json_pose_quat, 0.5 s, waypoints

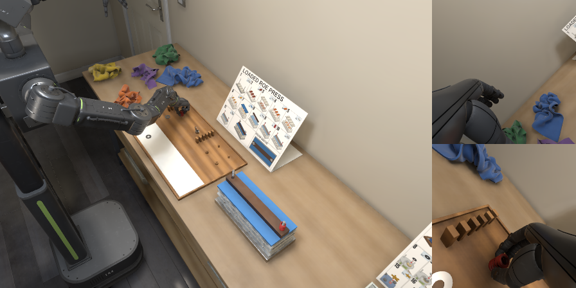R 628 -2 28, 0 0 -100, 96 26 0, 13, tips 13 27 104, 21 53 105, 5 53 105, -8 34 54, -18 33 49. L 512 347 452, 20 -2 -98, -98 9 -20, 81, tips 13 10 103, 18 -89 104, 3 -90 105, -11 -90 102, -24 -88 86. Base. Camera 78 -1148 1082, 39 58 -71, 83 -55 0
{"right": {"position": [0.628, -0.002, 0.028], "rotation": [0.001, 0.606, 0.795, 0.001], "gripper": 0.013, "thumb": [0.013, 0.027, 0.104], "index": [0.021, 0.053, 0.105], "middle": [0.005, 0.053, 0.105], "ring": [-0.008, 0.034, 0.054], "little": [-0.018, 0.033, 0.049]}, "left": {"position": [0.512, 0.347, 0.452], "rotation": [0.065, -0.669, 0.737, -0.075], "gripper": 0.081, "thumb": [0.013, 0.010, 0.103], "index": [0.018, -0.089, 0.104], "middle": [0.003, -0.090, 0.105], "ring": [-0.011, -0.090, 0.102], "little": [-0.024, -0.088, 0.086]}, "base": [0.000, 0.000, 0.000]}

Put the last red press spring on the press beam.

{"right": {"position": [0.628, -0.003, 0.048], "gripper": 0.000, "thumb": [0.014, 0.036, 0.102], "index": [0.020, 0.048, 0.104], "middle": [0.005, 0.048, 0.103], "ring": [-0.008, 0.034, 0.051], "little": [-0.017, 0.033, 0.045]}}
